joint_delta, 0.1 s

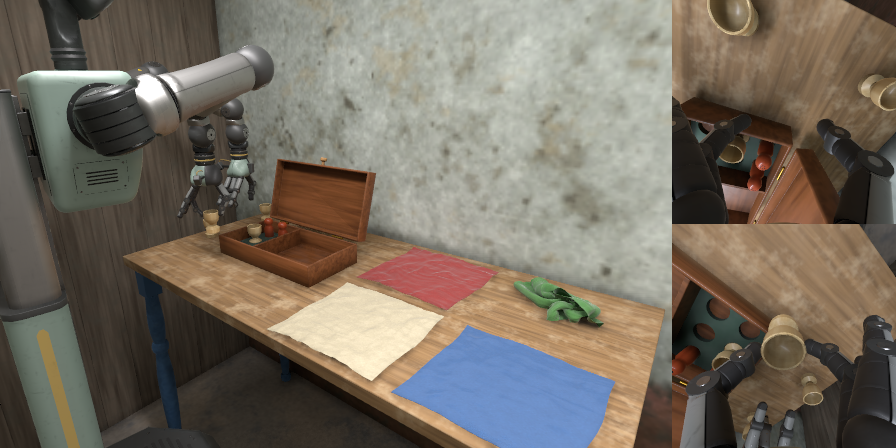R joints 107 -9 -105 104 -68 13 57, 361 116 151, -1 0 -100, -82 57 1, 41, tips 0 -31 145, 23 85 143, 0 27 146, -23 85 143. L joints 110 38 -124 101 -67 11 -4, 535 243 131, 0 0 -100, 90 44 0, 69, tips 0 45 145, 23 -101 130, 0 -42 146, -23 -100 132. Torso joints 785. Base. Camera -109 -1090 520, 59 74 -32, 78 -63 -2

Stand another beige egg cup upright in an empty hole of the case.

R510535467474518512437485t500511497i500500500m500483495r500500500 L507504471441513522373501t500500500i500498498m500500500r500497497
